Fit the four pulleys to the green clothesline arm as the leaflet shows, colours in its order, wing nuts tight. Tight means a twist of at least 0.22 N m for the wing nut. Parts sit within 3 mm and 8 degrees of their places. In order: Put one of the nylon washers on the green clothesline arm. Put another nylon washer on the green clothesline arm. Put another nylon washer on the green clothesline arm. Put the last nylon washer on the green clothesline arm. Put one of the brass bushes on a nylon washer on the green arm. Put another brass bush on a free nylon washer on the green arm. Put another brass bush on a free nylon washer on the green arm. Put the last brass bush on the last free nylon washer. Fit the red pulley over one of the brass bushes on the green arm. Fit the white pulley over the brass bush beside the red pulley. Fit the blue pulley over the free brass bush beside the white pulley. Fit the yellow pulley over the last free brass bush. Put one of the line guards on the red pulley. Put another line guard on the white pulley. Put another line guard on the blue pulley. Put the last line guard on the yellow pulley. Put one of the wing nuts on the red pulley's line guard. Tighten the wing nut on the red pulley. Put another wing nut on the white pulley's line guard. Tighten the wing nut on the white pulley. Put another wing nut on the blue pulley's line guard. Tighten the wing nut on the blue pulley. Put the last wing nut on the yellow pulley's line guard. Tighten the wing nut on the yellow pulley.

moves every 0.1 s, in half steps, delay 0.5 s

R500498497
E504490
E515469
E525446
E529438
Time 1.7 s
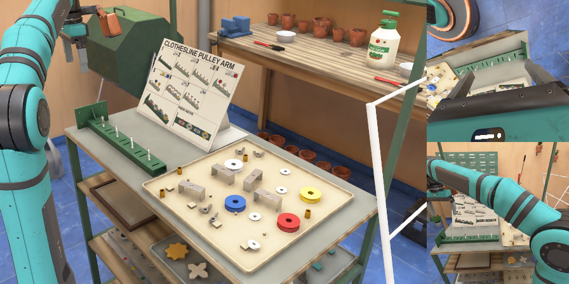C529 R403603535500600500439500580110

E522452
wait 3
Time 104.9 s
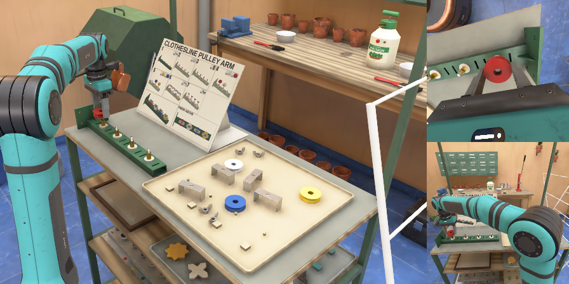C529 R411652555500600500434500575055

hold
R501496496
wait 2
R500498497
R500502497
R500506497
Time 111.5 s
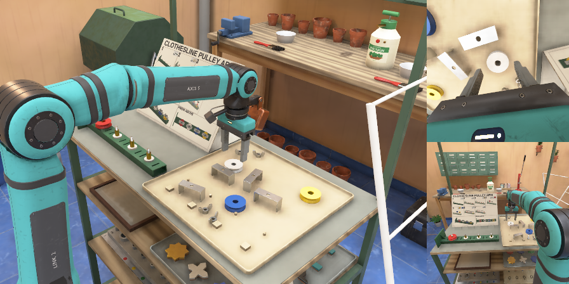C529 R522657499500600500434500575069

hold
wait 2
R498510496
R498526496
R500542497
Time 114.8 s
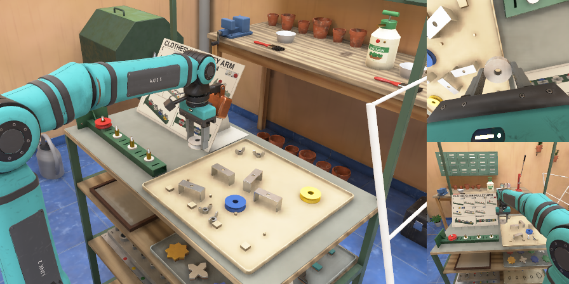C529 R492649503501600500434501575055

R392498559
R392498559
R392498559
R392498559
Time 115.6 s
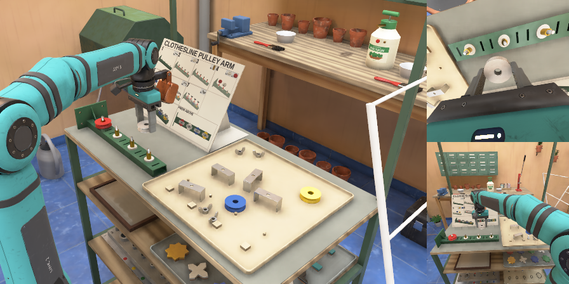C529 R452647523501600500434501575055

R475524513
R493518502
R499508499
hold
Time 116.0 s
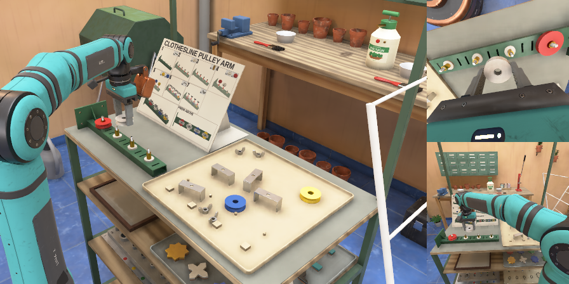C529 R432648534501600499434501575055

hold
hold
R500500497
R500504497
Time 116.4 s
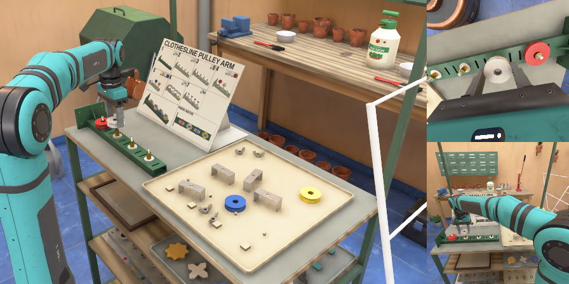C529 R427652537500600500434500575055

R500508497
R499510499
R499510499
R500510497
R500510497
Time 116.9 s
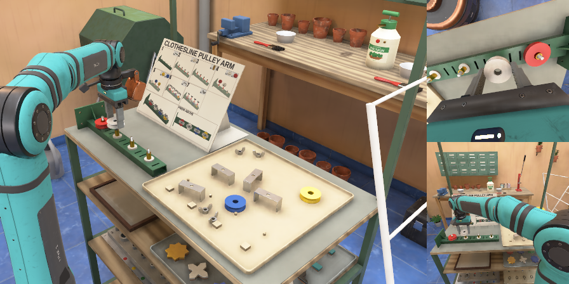C529 R427652537500600500434500575055

R500510497
R500508497
R500508497
R500510497
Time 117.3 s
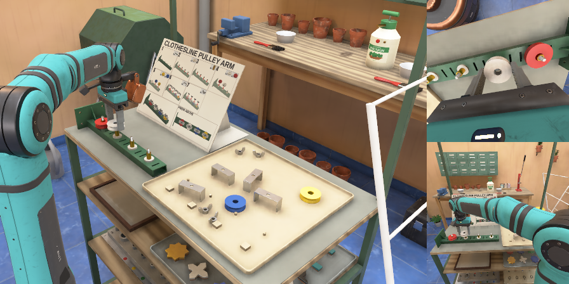C529 R427655537500600500434500575055

R500514497
R500518497
R500498497
hold
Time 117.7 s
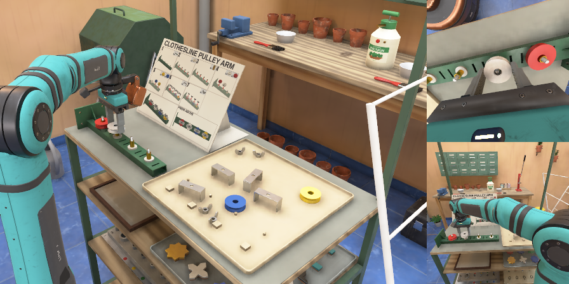C529 R427656537500600500434500575055

hold
hold
hold
hold
R500488497
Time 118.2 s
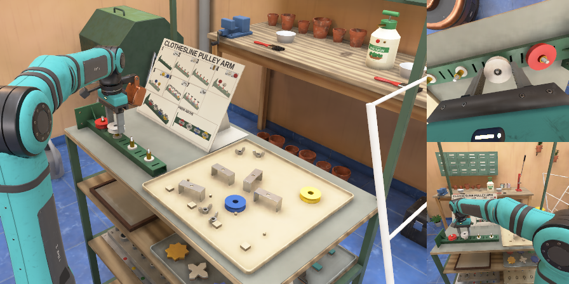C529 R427656537500600500434500575055

R498478496
R498472496
R500472497
hold
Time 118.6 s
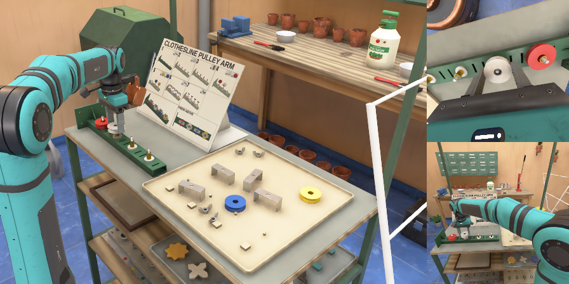C529 R427656537500600500434500575055

R500490497
hold
hold
hold
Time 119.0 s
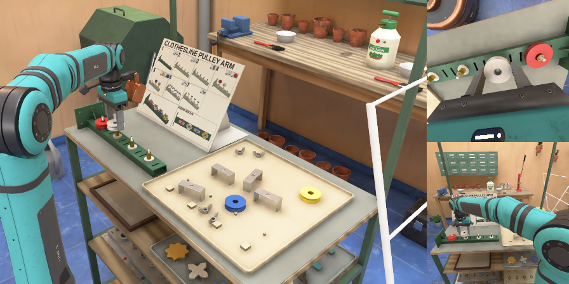C529 R427653537500600500434500575055

hold
hold
hold
R500498497
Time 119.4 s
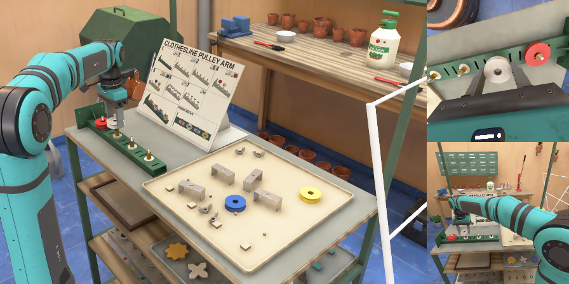C529 R427652537500600500434500575055

R501502496
R501506496
R500510497
R500510497
R500510497
R500510497
R500510497
R499510499
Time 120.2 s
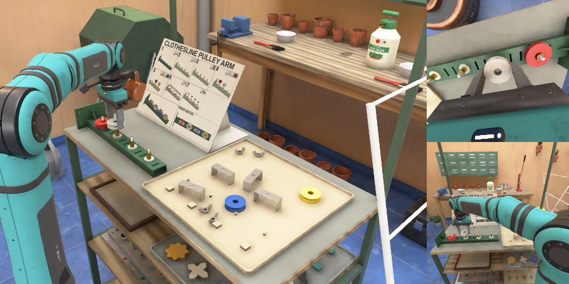C529 R427653537500600500434500575055

R500508497
R500508497
R500508497
R500510497
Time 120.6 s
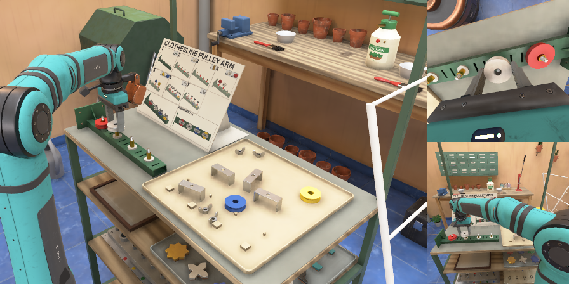C529 R427656537500600500434500575055

R500510497
R500510497
R500510497
R500510497
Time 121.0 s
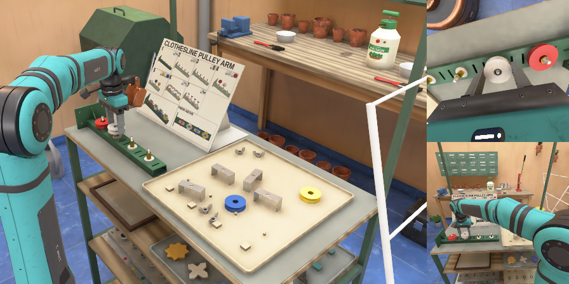C529 R427657537500600500434500575055

R500508497
R499506499
hold
hold
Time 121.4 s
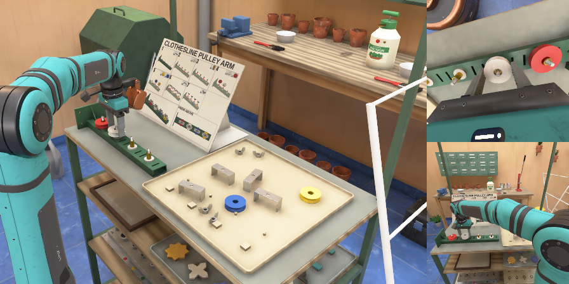C529 R427660537500600500434500575055

hold
hold
R500500497501500499514
R500500497501500499509
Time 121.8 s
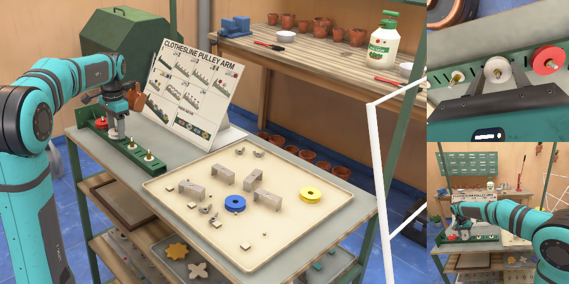C529 R427662537500600500434500575055

R500498497
hold
R500486497
R500468497
R501442496
R504418493
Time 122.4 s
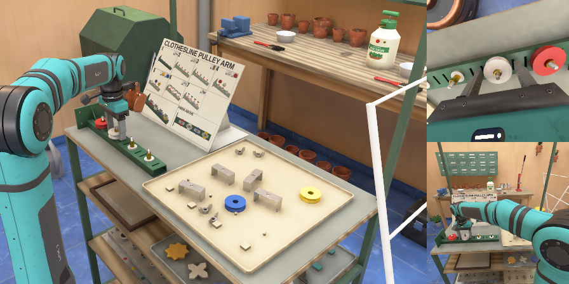C529 R427662537501600500434500575064

R520422480
R544446459
R568476438499500501505
R583496424
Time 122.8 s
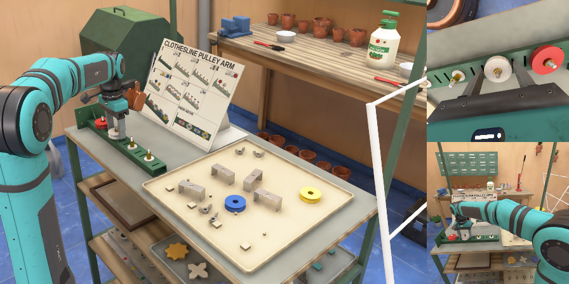C529 R427659537501600500434500575064

R590506417500500500500
R591508415
R594508415
R594510415
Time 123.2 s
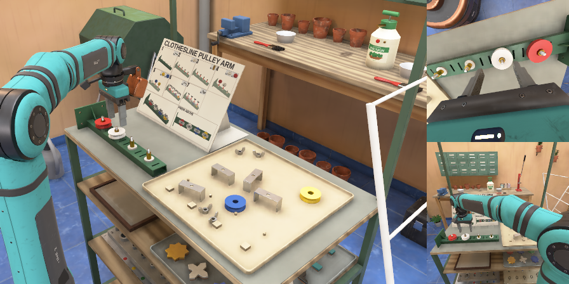C529 R432647533500600500434500575066

R594510415
R594510415
R594508415
R594510415
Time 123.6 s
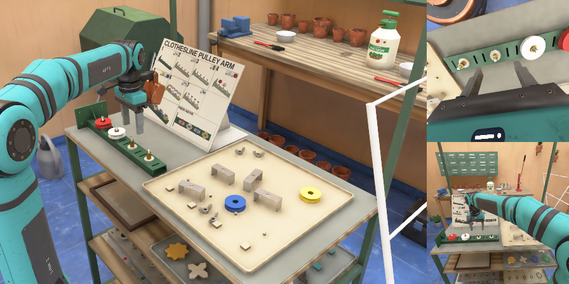C529 R448648518499600500434499575069

R594510415
R594510415
R594510415
R595510416
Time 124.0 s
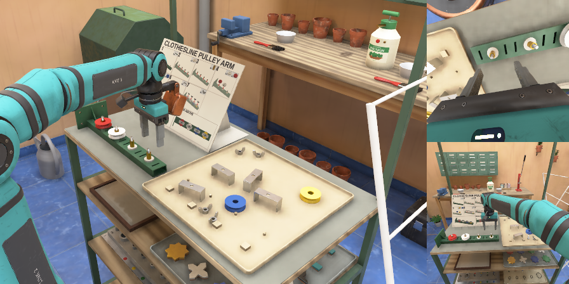C529 R466650503499600501434499575069

R594510418
R594510415
R594510415
R594510415
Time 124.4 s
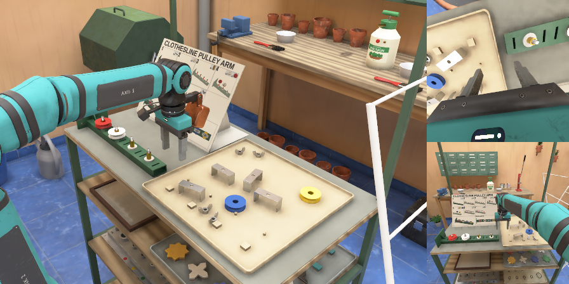C529 R483652488499600501434499575069

R591510421
R585510425
R568508438
R548504454
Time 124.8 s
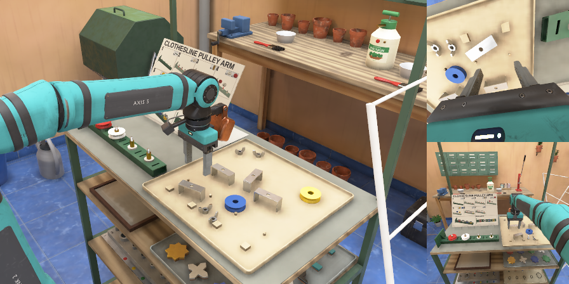C529 R500654473499600501434499575069

R529502473
hold
hold
hold
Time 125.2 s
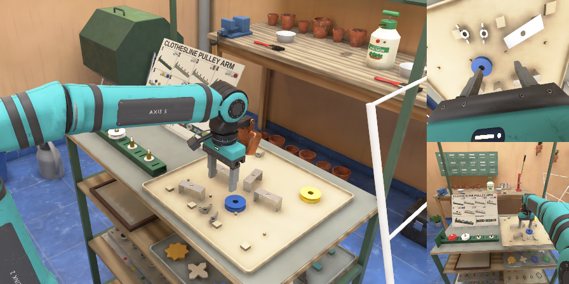C529 R516656459499600501434499575069

hold
hold
hold
R499498501
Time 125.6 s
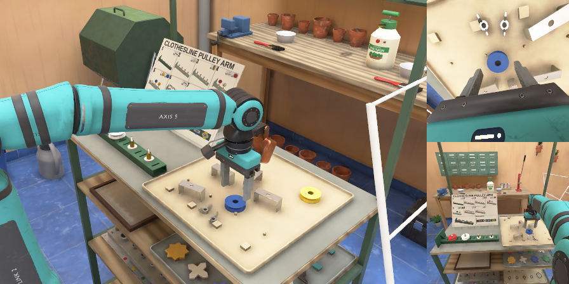C529 R522657454500600500434500575069

hold
hold
R497498500
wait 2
R499510499
R499526499
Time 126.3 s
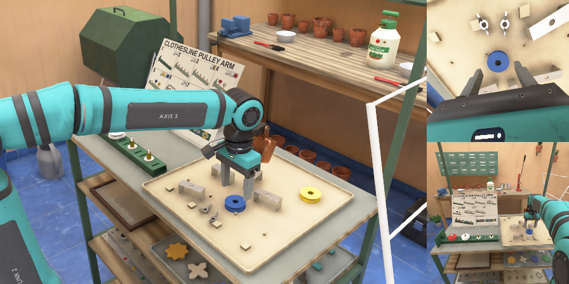C529 R522657454500600500434500575069

R499542499
R499550499
R499544499
R499530499
R497516500
hold
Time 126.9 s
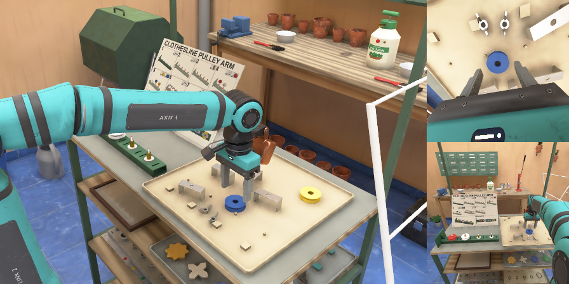C529 R522660454500600500434500575069

hold
R499498499500500500475
hold
hold
